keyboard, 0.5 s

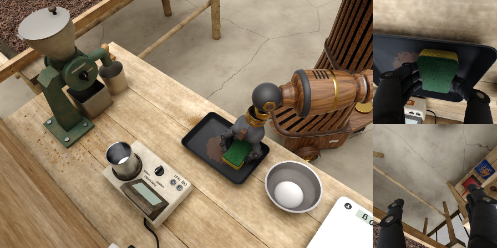R -151 667 1244, 0 100 0, 4 0 -100, 126, tips 0 -75 145, 23 74 147, 0 74 147, -23 74 147. L 70 809 438, -30 94 -15, 72 12 -69, 54, tips 0 38 145, 23 -34 147, 0 -34 147, -23 -34 147. Camera 841, -10 82 56, 99 12 0

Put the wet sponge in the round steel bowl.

R> a1 s2 L> d4 s2 x16
